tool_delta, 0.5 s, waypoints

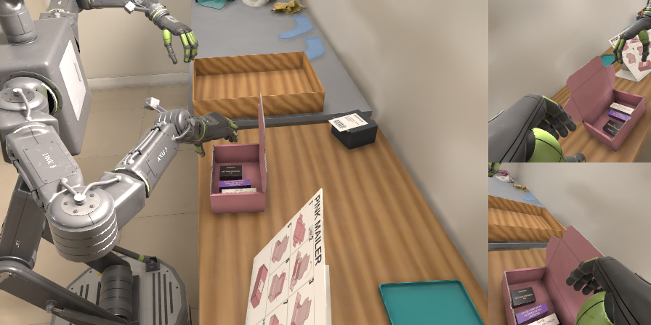R -98 604 840, -1 94 35, 67 -25 69, 63, tips 15 8 124, 21 85 125, 4 85 125, -13 86 122, -27 87 109. L -217 534 1202, 11 93 -34, -88 25 40, 31, tips 15 -24 125, 21 -70 125, 4 -69 125, -13 -70 122, -27 -72 109. Base. Camera 1639, -2 62 78, 100 3 0

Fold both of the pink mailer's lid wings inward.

R499500500500500500499t500500500i500500500m500500500r500500500l500500500 L501499500500500500499t500500500i500500500m500500500r500500500l500500500 B522575411
